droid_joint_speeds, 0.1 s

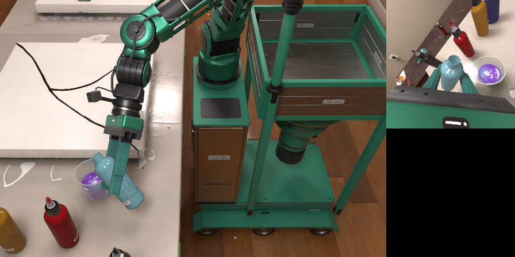R joints 73 -31 113 107 -42 -2 -125, 547 623 131, 18 76 -62, 49 -62 -61, 49. Camera 363 1104 856, -1 -68 -74, -100 0 1

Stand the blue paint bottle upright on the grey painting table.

[-0.22, 0.08, 0.24, -0.04, 0.64, 0.17, -0.49, 0.70]
